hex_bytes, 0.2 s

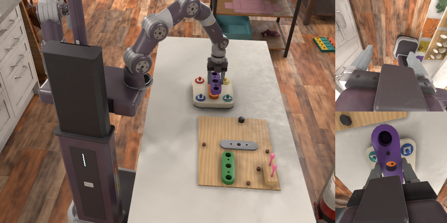R 253 1061 1502, 0 100 -1, -100 0 4, 54. L -564 932 1822, 0 100 0, 98 0 -22, 94. Base. Camera 1219, 1 64 76, 100 -1 0

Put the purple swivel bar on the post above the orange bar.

5E17D67B57FE80A7EE858800800800800800800000800800800
